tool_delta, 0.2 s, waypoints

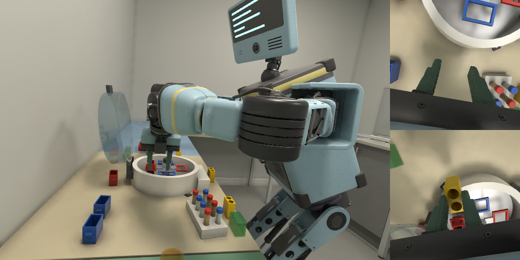R -154 208 934, 0 100 0, 98 0 18, 22. L -91 230 613, -5 95 31, 99 0 15, 44. Base. Camera 366, 2 17 99, 99 -10 0

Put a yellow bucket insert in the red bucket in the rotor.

R435489501500500499491 L466477499499489502500 B500500500
